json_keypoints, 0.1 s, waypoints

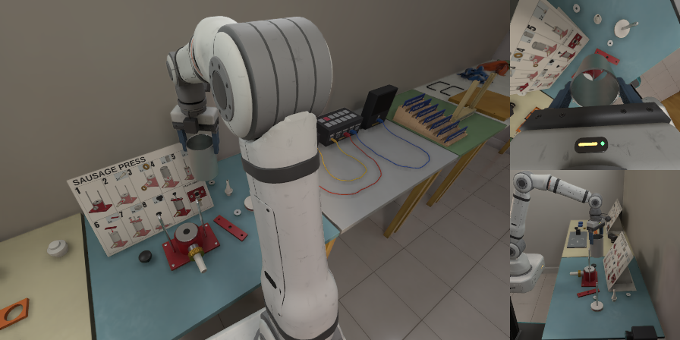R 558 13 364, 1 0 -100, -55 -83 -1, 80. Base. Camera -1 114 775, 66 -32 -67, -44 -90 0
{"arm": {"points": [557.0, 13.0, 483.6, 585.5, 54.9, 363.9, 530.6, -28.5, 363.2]}, "base": [0.0, 0.0, 0.000]}

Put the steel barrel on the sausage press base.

{"arm": {"points": [527.7, 60.0, 484.3, 553.3, 98.8, 364.9, 505.2, 22.8, 363.8]}, "base": [0.0, 0.0, -0.001]}
